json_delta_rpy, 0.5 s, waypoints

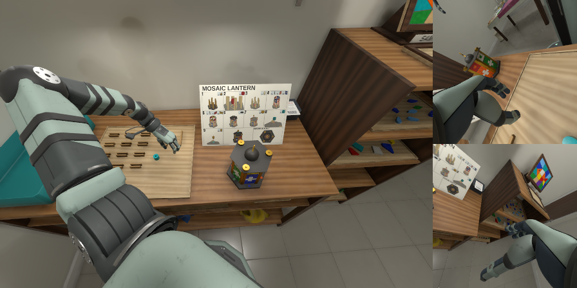R 404 -251 422, 1 0 -100, 100 0 1, 81, tips 13 -10 103, 18 89 104, 3 90 105, -11 90 102. L 348 437 106, 0 -1 -100, -20 98 -1, 37, tips 12 -14 104, 19 -64 105, 5 -65 105, -8 -34 55. Base. Head 33 53. Camera 115 42 684, 51 33 -80, 55 -84 0

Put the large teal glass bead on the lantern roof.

{"right": {"position": {"x": 0.1, "y": 0.3, "z": 0.1}}, "left": {"position": {"x": -35.3, "y": 72.6, "z": -53.1}, "rotation": {"roll": -0.1, "pitch": 0.3, "yaw": 9.8}, "thumb": {"thumb_x": -0.2, "thumb_y": 0.2, "thumb_z": 0.0}, "index": {"index_x": 0.0, "index_y": -0.1, "index_z": 0.0}, "middle": {"middle_x": 0.0, "middle_y": -0.1, "middle_z": 0.0}, "ring": {"ring_x": 0.0, "ring_y": 0.0, "ring_z": -0.7}}, "base": {"forward": 0.0, "left": 0.1, "turn_left": 0.0}}
